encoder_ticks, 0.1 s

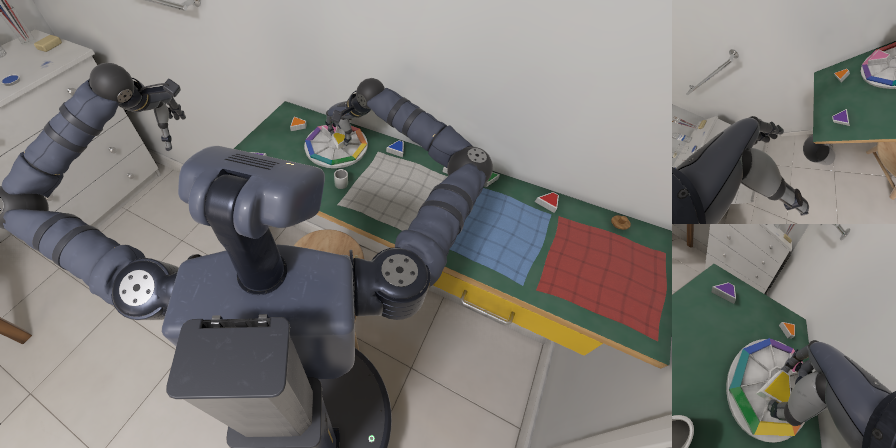R joints 92 38 -83 83 88 -59 4, 642 -120 903, 2 2 -100, 74 68 3, 28, tips 15 16 124, 15 74 125, 6 45 63, -10 42 56, -22 42 51. L joints 113 63 -76 110 84 -94 46, 500 286 1063, 0 0 -100, -100 0 0, 96, tips 15 12 123, 21 -106 124, 4 -106 125, -13 -107 122, -28 -104 102. Torso joints 538. Base. Camera -246 -140 1643, 60 3 -80, -1 -100 -5
3093,2480,1105,2998,3054,1371,2088,28,15,16,124,15,74,125,6,45,63,-10,42,56,-22,42,51,3329,2764,1186,3299,3008,984,2571,96,15,12,123,21,-106,124,4,-106,125,-13,-107,122,-28,-104,102,538,0,0,2048

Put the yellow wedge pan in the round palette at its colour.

3086,2478,1119,2929,3159,1353,1894,13,16,30,122,16,61,122,6,45,63,-11,42,56,-21,41,52,3330,2763,1187,3297,3008,983,2571,96,15,12,123,21,-106,124,4,-106,125,-13,-107,122,-28,-104,102,537,0,0,2048
